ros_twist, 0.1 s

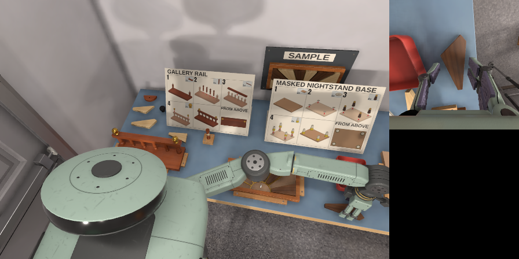R 352 -678 34, 0 0 -100, -96 27 0, 62. Base. Camera -42 -269 1047, 56 19 -81, 17 -98 -12

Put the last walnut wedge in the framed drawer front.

twist: {linear: {x: 0.002, y: -0.001, z: -0.009}, angular: {x: 0.00, y: 0.00, z: 0.00}}
gripper: {position: 0.062}
cmd_vel: {linear: {x: 0.000, y: 0.000}, angular: {z: 0.00}}
